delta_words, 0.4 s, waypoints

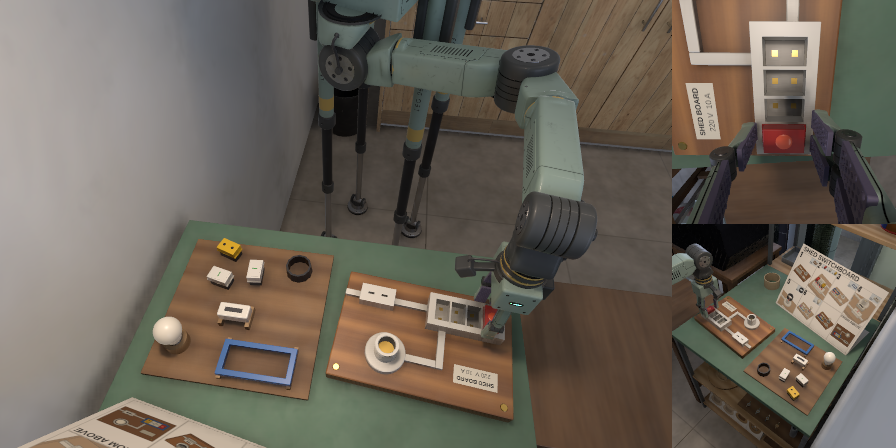R 249 622 277, 0 100 0, 24 0 97, 52. Base. Camera 1476, -1 80 60, 100 1 0

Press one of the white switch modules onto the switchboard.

R left 5 up 17 away 1 tipnear 1 ccw 1 B500500500
